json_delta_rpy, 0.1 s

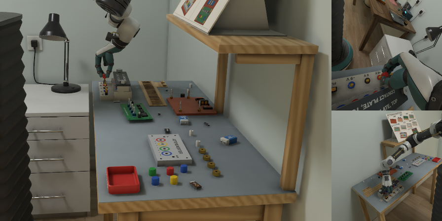R 313 -406 69, 0 0 -100, 50 87 0, 8, tips 15 36 124, 23 59 125, 6 59 125, -10 43 56, -22 42 51. Base. Camera -1392 -639 474, 95 -1 -31, 0 -100 4

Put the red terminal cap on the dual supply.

{"arm": {"position": {"x": -0.2, "y": 0.4, "z": -0.7}, "grip": 0.00}}
